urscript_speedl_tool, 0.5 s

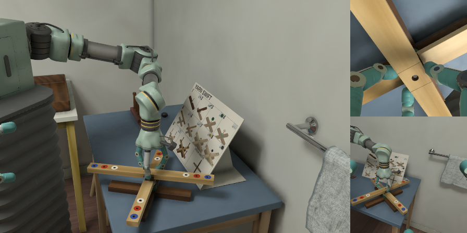R -324 309 558, 79 7 61, 54 39 -74, 142, tips 0 -82 147, 71 41 147, -71 41 147. L -67 611 916, 0 100 -6, -15 -6 -99, 36, tips 0 31 147, 20 -13 145, -20 -13 145. Base. Camera 1477, 1 42 91, 100 -2 0

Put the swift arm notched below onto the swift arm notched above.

speedl(in_tool([0.000, 0.000, 0.000, 0.00, 0.00, 0.00]), a=5) # right
rq_move(0) # right
set_thumb([0.000, 0.000, 0.000]) # right
set_index([0.000, 0.000, 0.000]) # right
set_middle([0.000, 0.000, 0.000]) # right
speedl(in_tool([0.000, -0.002, 0.013, 0.00, 0.00, 0.00]), a=5) # left
rq_move(217) # left
set_thumb([0.000, 0.000, 0.000]) # left
set_index([0.002, 0.001, 0.002]) # left
set_middle([0.000, 0.000, 0.000]) # left
set_base([0.000, 0.000, 0.000])
